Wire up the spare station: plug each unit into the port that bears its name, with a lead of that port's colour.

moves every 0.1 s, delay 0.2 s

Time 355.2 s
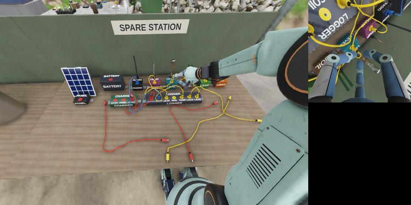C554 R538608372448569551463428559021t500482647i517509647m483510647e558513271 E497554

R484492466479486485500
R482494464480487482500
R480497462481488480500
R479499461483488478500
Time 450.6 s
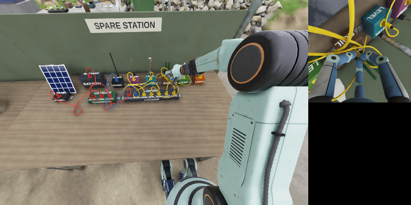C554 R528621396456569557459428556009t500482647i508505645m491505645e554526290 E497554

R501517498m509494495
R501517498i490492494m509492494
R501516499i491492495m509492495
hold
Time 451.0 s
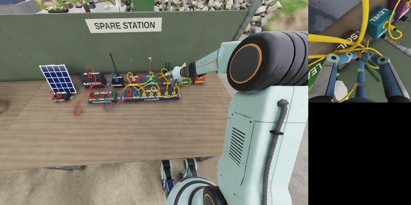C554 R528624395455569557460427555014t500482647i508511645m492511645e554527291 E497554

hold
hold
R498507503
R496501504
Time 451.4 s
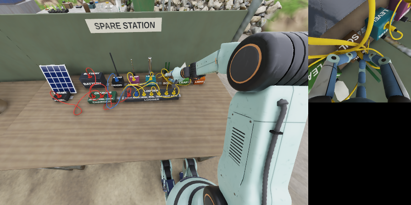C554 R529624395455568558460427555017t500483646i509514645m492514645e555527292 E497554

R495497505
R496496504
R497498502i491497496m509497496
Ri491500496m509500496
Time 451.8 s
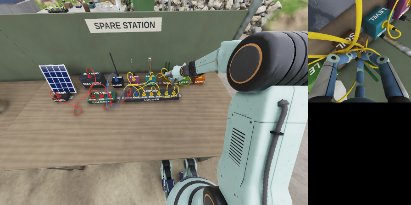C554 R528622396456569557459428556009t500483646i509505645m492505645e554527291 E497554

R499500500i492501497
hold
Ri508505502m492505502
R500499500i509506503m491506503
R501497498i510507503m490507503
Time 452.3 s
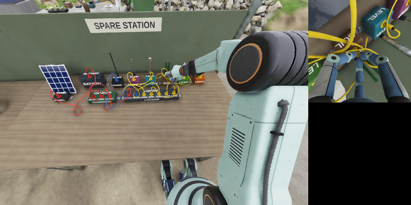C554 R527622396456570557459428556008t500483647i509504644m491504644e554527290 E497554

R508488491i504503501m496503501
R514478483499501501500i500500499m500501500
R517473481497506504500i498499499m502499499
R517474484494511508500
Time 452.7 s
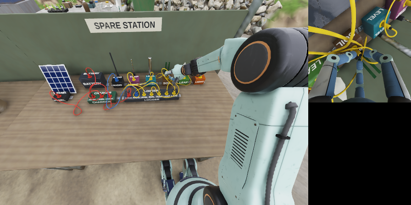C554 R529618393456570557460428557023t500482647i517510647m483510647e555525288 E497554

R513481490490517513500m501499500
R510487494487521517500
R508489496487524518500
R509490496487524518500
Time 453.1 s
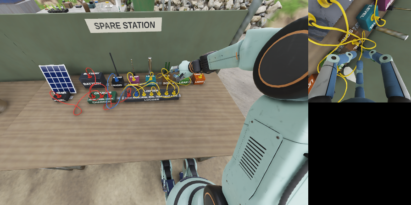C554 R536609387457569558483431570020t500482647i516509646m484509647e556518279 E497554

R509491495487524519500
R510492496487524519500
R510491496488524519500
R511491495488524519500
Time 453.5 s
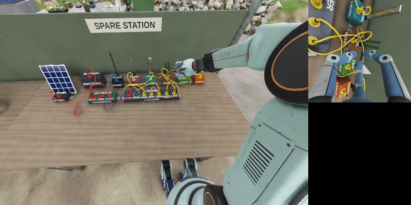C554 R540604385459569560528447580020t500482647i516509646m484509647e556516275 E497554

R512492495488524518500
R513492495488524519500
R514492494489524519500
R515491493489525519500
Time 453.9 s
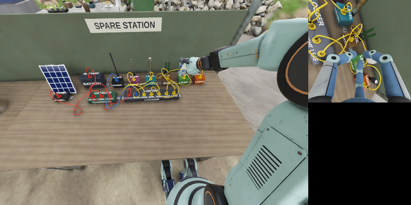C554 R545600384462569562567474570020t500482647i516509646m484509647e557514271 E497554

R516491492490525519500
R517492492490525519500
R519491492490524519500
R520492491490525519500
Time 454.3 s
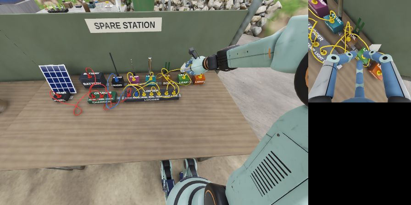C554 R552597380466568565591507541020t500482647i516509646m484509647e557511266 E497554

R522492489491525518500
R524492488492526518500
R525492488493526518500
R527492486493526518500
